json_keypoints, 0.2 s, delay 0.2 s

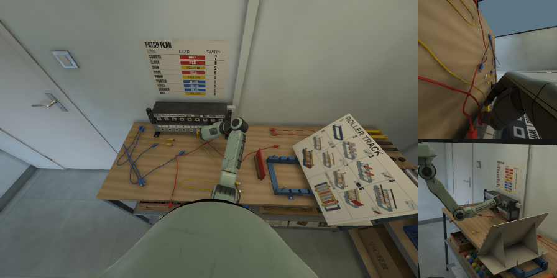R 699 48 83, 65 28 -71, -38 92 2, 6, tips 18 38 149, 21 73 150, 8 52 90, -13 48 79. Base. Head 2 51. Camera 107 3 769, 63 3 -78, 4 -100 0
{"arm": {"points": [621.2, 14.7, 168.0, 704.2, 36.5, 83.1, 694.4, 60.2, 83.5], "thumb": [17.9, 38.0, 148.8], "index": [21.3, 73.0, 150.2], "middle": [8.3, 52.4, 89.8], "ring": [-13.4, 48.1, 79.2]}, "base": [0.0, 0.0, 0.000], "head": [0.042, 0.890]}

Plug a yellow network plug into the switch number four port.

{"arm": {"points": [587.3, 8.6, 196.8, 665.9, 11.4, 104.5, 656.6, 45.6, 104.4], "thumb": [19.0, 30.9, 148.8], "index": [19.6, 81.4, 150.1], "middle": [8.3, 52.4, 89.9], "ring": [-13.5, 48.4, 78.9]}, "base": [-0.2, 0.0, 0.000]}
